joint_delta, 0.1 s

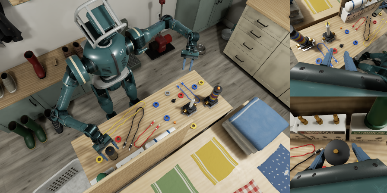R joints 18 47 -16 112 -137 70 15, 523 -296 108, 63 15 -76, 24 -97 0, 81. L joints 114 107 -99 115 -66 73 -39, 366 415 266, 44 -47 -77, -72 -69 1, 35. Torso joints 485. Base. Camera 862 -261 1264, -42 27 -87, 57 82 -1

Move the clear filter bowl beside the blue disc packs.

R500500500500500500500497
